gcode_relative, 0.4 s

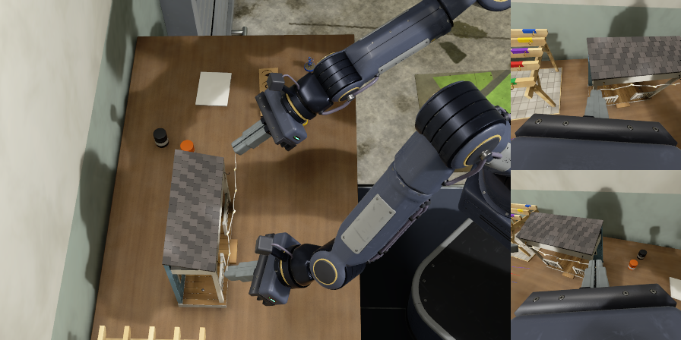R 454 490 173, 34 79 -51, 92 -39 0, 1. L 280 664 152, 68 44 -59, 54 -84 0, 0. Camera -236 966 1451, 42 -31 -85, -67 -74 -7

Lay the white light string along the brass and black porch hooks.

T1 G91 G1 X7.4 Y8.2 Z2.7 A0.0 B0.0 C0.0 S0.0
T2 G91 G1 X1.9 Y2.3 Z-0.2
